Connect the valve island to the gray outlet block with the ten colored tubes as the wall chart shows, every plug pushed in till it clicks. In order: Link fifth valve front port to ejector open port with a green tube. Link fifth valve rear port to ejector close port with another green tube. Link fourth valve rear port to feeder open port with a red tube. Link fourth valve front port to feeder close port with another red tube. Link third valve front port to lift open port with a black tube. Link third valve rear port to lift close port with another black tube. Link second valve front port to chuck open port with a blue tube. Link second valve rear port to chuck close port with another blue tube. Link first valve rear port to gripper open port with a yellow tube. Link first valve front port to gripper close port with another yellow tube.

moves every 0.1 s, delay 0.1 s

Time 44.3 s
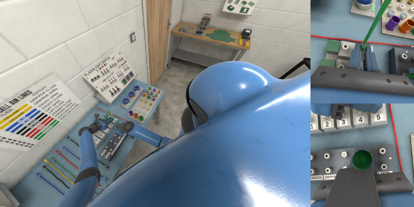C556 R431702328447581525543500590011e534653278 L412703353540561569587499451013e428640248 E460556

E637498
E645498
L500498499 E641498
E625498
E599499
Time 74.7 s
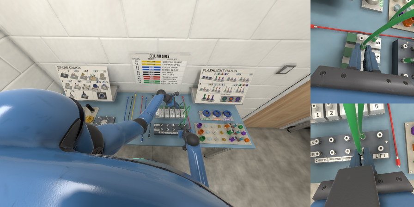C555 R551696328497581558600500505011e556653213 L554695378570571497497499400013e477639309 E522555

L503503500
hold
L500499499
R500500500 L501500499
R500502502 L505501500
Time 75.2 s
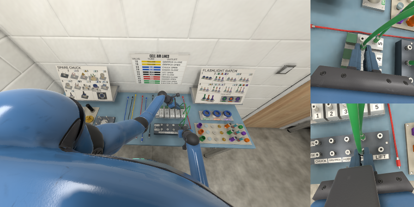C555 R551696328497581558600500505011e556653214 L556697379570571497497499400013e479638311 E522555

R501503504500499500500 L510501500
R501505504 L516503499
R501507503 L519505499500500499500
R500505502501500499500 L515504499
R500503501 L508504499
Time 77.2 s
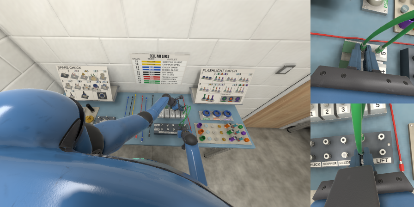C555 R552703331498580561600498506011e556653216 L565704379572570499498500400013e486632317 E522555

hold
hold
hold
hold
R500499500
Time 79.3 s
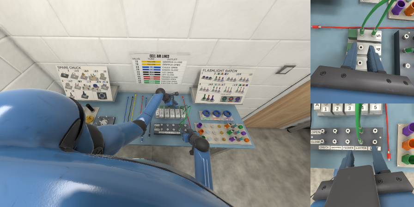C555 R555686319492581559599499516045e554651207 L549691379566575499489508401027e476641307 E522555

R517480492499484500500 L477492501510510512500
R510489495500490500500 L476491500510510512500
R503496498 L476490500510510512500
L475489501510510512500
R500500500 L475489500510510512500
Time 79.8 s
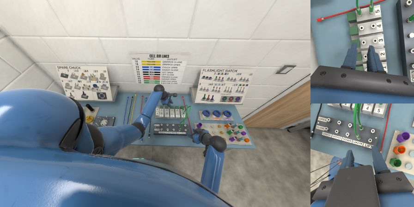C555 R562677315477582553592500540045e551652211 L534686379545589505465523409027e474643304 E522555

L476489500510510513500
L476488500510510513500
L476488500510510512500
L476488499510510512500
L475487500510510513500
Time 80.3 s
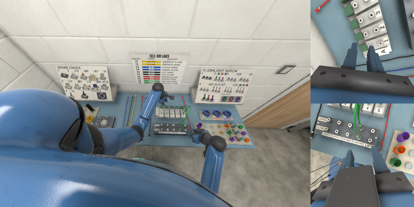C555 R562677315477582553592500540045e551652211 L520679379526595516443529423027e472645300 E522555

L475486500509509513500
L475485500509509513500
L475485499509509513500
L475485499509509514500
L476484500509509514500
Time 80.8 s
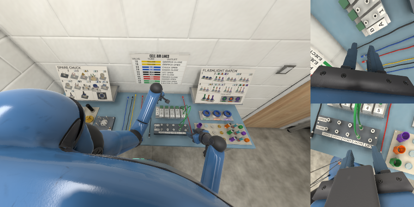C555 R562677315478582553592500540045e551652211 L506671378507595531424525440027e470647294 E522555

L476484499509509513500
L475483499509508513500
L475482499509508514500
L476482499509509514500
L477482498509509514500
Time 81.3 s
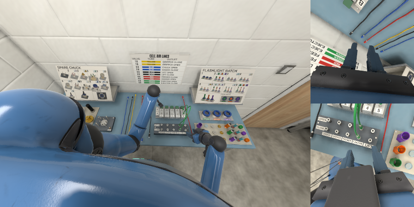C555 R562677315478582553592500540045e551652212 L492662378490587548410512458027e467650288 E522555

L478483498508507513500
L487489499505504508500
hold
hold
hold
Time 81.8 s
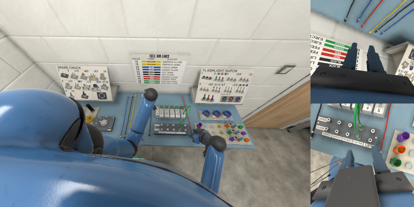C555 R562677315478582553592500539045e551652212 L484655377481579558405500469027e465651283 E522555

hold
hold
B502497498
B506489494
B511481490
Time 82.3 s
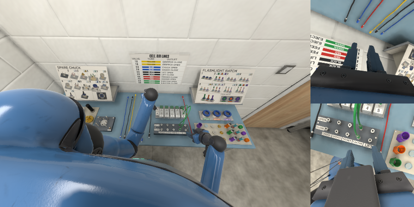C555 R562677315478582553592499539045e552652212 L484655377481579558405500469027e465651283 E522555

B515473486
B519466482
B522459479
B525454476
B527449474
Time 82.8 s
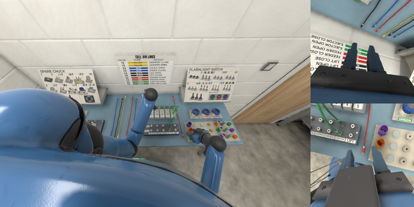C555 R562677315478582553592499539045e551652211 L484655377481579558405500469027e465651283 E522555

B528445472
B530442470
B531441468
B531440468
B531440469
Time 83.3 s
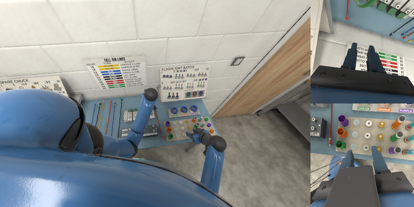C555 R562677315478582553592499539045e551652211 L484655377481579558405500469027e465651283 E522555

B531442470
B529445471
B527449473
B525453475
B522459478
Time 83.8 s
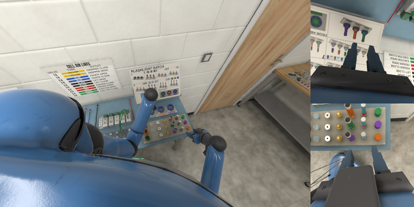C555 R562677315477582553592500540045e550652211 L483655377480579558405499469027e464651283 E522555

B519465482
B515472485
B511480489
B507488493
hold
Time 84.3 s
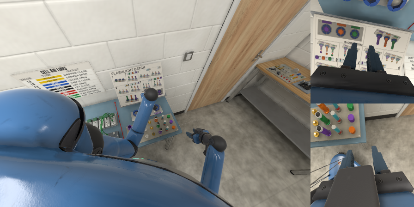C555 R562677315477582553592500540045e549652211 L483655377480579558405499469027e463651283 E522555

L496500500
hold
hold
hold
hold
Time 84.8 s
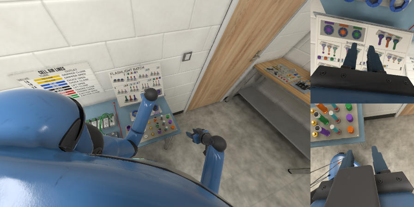C555 R563677315478582553592499539045e552652212 L484655377481579558405500469027e466651283 E522555

hold
hold
hold
hold
L487497496498501496500
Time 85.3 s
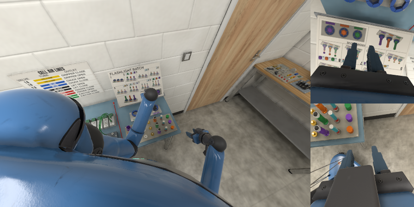C555 R562677315477582553592500539045e551652211 L484655377480579558405500469027e464651283 E522555

L474494492496503492500
L463492488496504489500
L456491485496504488500
L453493482497504488500
L453496480498503489500
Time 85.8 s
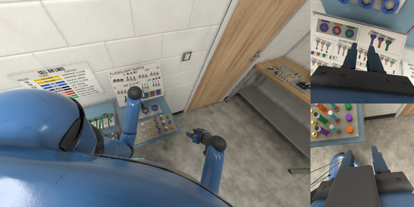C555 R562677315477582553592500540045e551652211 L471652373494583555404511473027e458652279 E522555

L452496481500501491500
L450496485502499494500
L448494490503496497500
L446492495503493498500
L445494500503492500500
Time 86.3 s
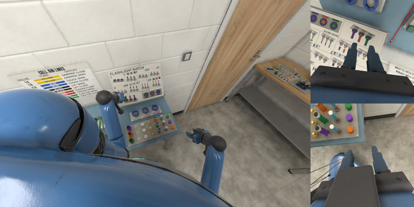C555 R562677315477582553592500540045e551652212 L441649364510582556407528475027e453653273 E522555

L444498504503492502500
L445505510502491503500
L449513515501491504500
L456522522501493505500
L464531527500495506500
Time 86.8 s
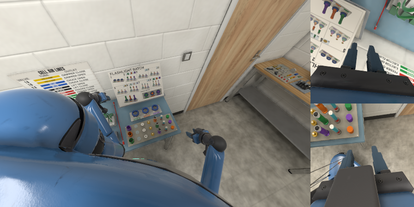C555 R562677315478582553592500540045e551652212 L411650367499580560412528463027e447652279 E522555

L473538529500496507500
L481542530499497507500
L487545529498499508500
L492546528498500509500
L497548528499502509500
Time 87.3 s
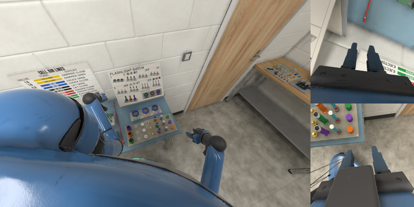C555 R562677315478582553592500539045e551652211 L396671382487580559411517457027e444651283 E522555

L500548527499503508500
L502547526498503508500
L503545526498504507500
L502538524499503505500
L500528520500502503500
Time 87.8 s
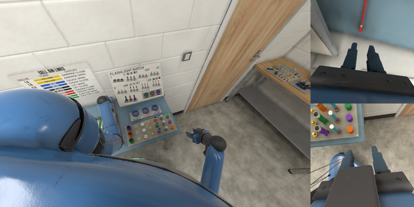C555 R562677315478582553592500539045e551652212 L395697396479579557408503462027e443649291 E522555

L501515512500501502500
hold
L502500501
hold
L500501502
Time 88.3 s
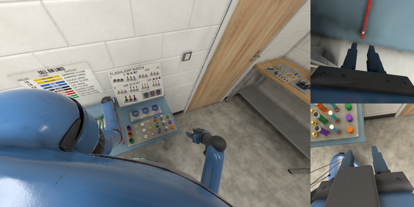C555 R562677315478582553592500539045e551652211 L395705402477579557407500463027e442647296 E522555

L498510507
L497519511500498500500
L497520509
L499517504
L500512501
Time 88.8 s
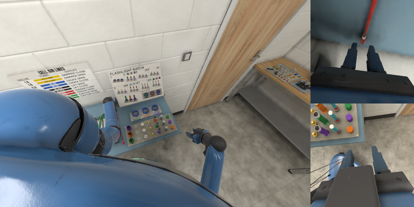C555 R562677315478582553592500539045e551652211 L394712405476579557408500461027e440644301 E522555

L500507499
L500502499
hold
L500500500500500500474
hold
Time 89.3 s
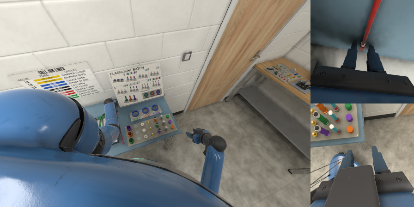C555 R562677315478582553592500539045e551652212 L394715405476579557408500461027e439644303 E522555

hold
hold
hold
hold
hold
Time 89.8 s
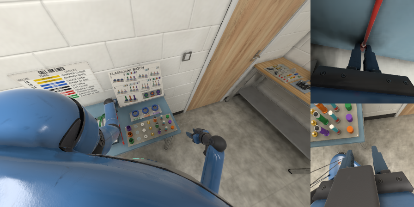C555 R562677315478582553592500539045e551652211 L394715405476579557408500461013e439644303 E522555

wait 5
L501499500
hold
hold
hold
L499489499500499499500
L497478499501498499500
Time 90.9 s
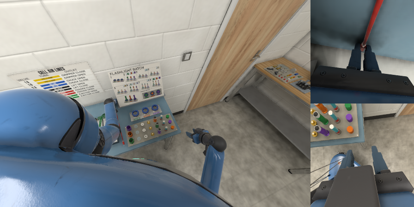C555 R562677315478582553592500539045e551652211 L394715405476579557408500461013e439644303 E522555

L495474501503498498500
L493475502503498497500
L491474503503497497500
L490473504504497497500
L491468503505497496500
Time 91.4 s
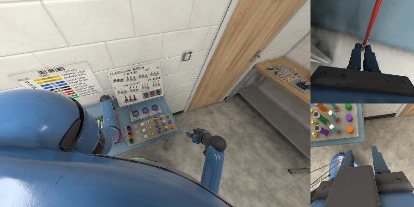C555 R562677315478582553592500539045e551652212 L391702406477577559410506457013e439645300 E522555

L491460501505498496500
L491453499506498495500
L490448498508497494500
L489447498509497494500
L488447499509498494500
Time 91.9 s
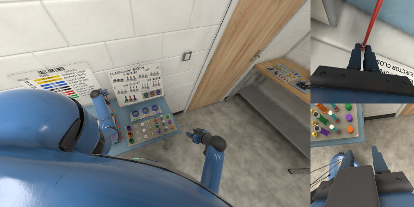C555 R562677315478582553592500539045e551652211 L386679406480572567413519454013e437645298 E522555

L489447499509499493500
L489446499509500493500
L490446498509500493500
L491445496510500493500
L493445495510501493500
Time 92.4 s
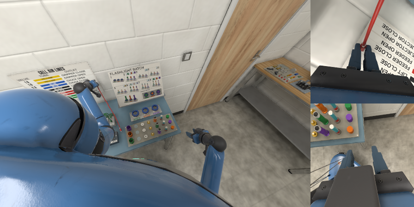C555 R562677315478582553592500539045e551652211 L380649405487561578418538457013e431643300 E522555

L494445495509502493500
L497446494509503493500
L499446493509504492500
L502445493508505491500
L504445492507506490500
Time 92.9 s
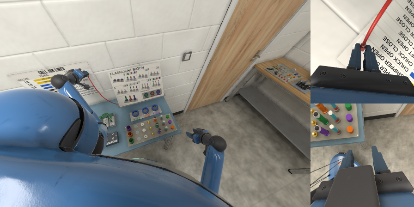C555 R562677315478582553592500539045e551652211 L377618402498547588423556469013e421638303 E522555

L508447492505507490500
L511448491504507489500
L514451490503508488500
L516453489502509488500
L520454488500509488500
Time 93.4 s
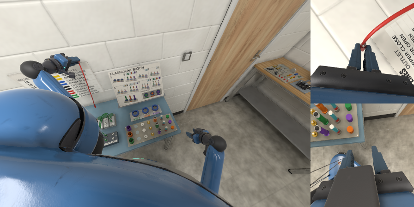C555 R562677315478582553592500539045e551652211 L382589397519537591433573484013e409628308 E522555

L523457486498509487500
L527461482498508488500
L531466479497507489500
L535475479497506490500
L536483482497504491500
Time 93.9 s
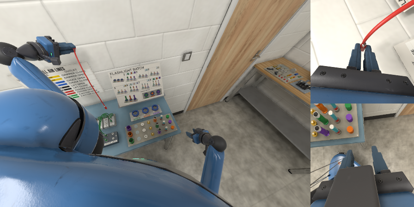C555 R562677315478582553592500539045e551652211 L396566388540533586450586491013e401617313 E522555

L537491489496503492500
L539496495494503493500
L542500498493503492500
L544503498493502492500
L546506497494500492500
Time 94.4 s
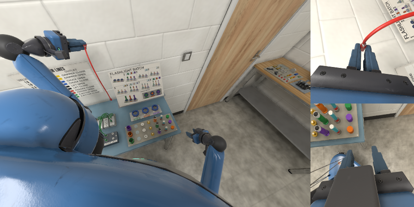C555 R562677315478582553592500539045e551652212 L415561382549533581461591486013e405618317 E522555

L547509497496498493500
L547513498497498494500
L547515501497498494500
L548515504496497494500
L549516506494497494500
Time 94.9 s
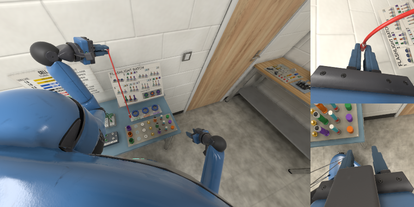C555 R562677315478582553592500539045e551652212 L443568382552533579476594476013e422626321 E522555

L549517507493498494500
L549517506492499494500
L550518503492498494500
L550518501491498494500
L550518498490498493500
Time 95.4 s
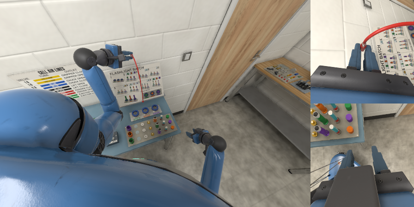C555 R562677315478582553592500539045e551652211 L471577385553538576488592462013e444633322 E522555

L550519496490498493500
L550519494490498494500
L550519491489498494500
L549519488488498494500
L548519486488497493500
